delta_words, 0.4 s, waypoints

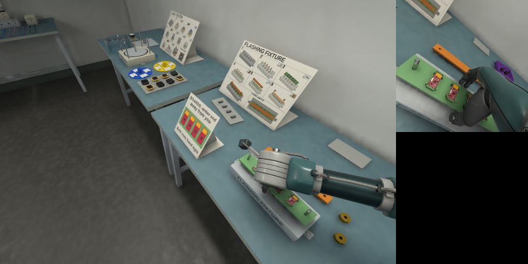R 245 527 286, 2 100 1, 83 -2 55, 65, tips 14 6 125, 24 87 126, 6 86 125, -10 42 59, -22 41 52. Base. Camera 598, 0 71 70, 100 0 0

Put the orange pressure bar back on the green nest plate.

R right 1 up 22 away 1 close 2t501501500i500499500m500500500r500497505l501499506 B500500500
